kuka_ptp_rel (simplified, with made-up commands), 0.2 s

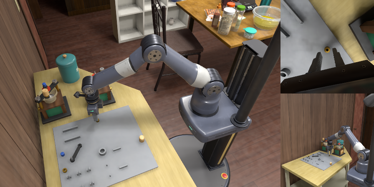R joints 13 58 58 0 63 5, 629 -129 51, 1 0 -100, -31 -95 0, 34. Torso joints 590. Base. Camera 645 656 977, -22 -67 -71, -95 33 -1

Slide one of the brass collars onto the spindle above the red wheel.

PTP_REL {A1 0.00, A2 0.45, A3 0.08, A4 0.00, A5 -0.53, A6 -0.01}
